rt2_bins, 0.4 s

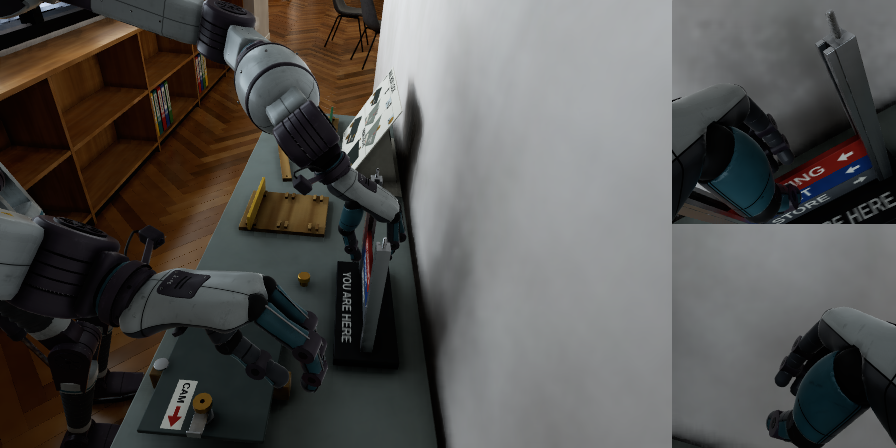R 580 -623 274, 60 -27 -76, 69 -32 65, 29, tips 21 33 153, 30 83 154, 6 83 155. L 749 -313 162, 4 -3 -100, -98 19 -4, 24, tips 21 -36 153, 30 -80 155, 6 -81 155. Base. Camera 554 -896 663, 17 79 -58, 98 -16 7

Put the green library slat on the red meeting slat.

0 128 128 128 128 128 128 193 128 128 128 128 128 128 128 128 128 70 152 138 128 128 128 203 128 128 128 128 128 128 128 128 128 128 128 128
